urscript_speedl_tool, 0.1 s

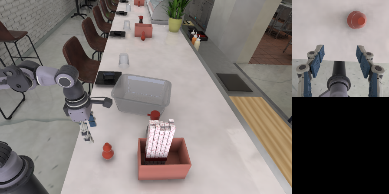R -160 492 376, 12 99 1, 10 0 -100, 63. Camera 1670, 5 64 76, 100 -8 0

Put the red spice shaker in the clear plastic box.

speedl(in_tool([0.108, 0.069, 0.010, -0.02, 0.12, 0.18]), a=5)
rq_move(103)
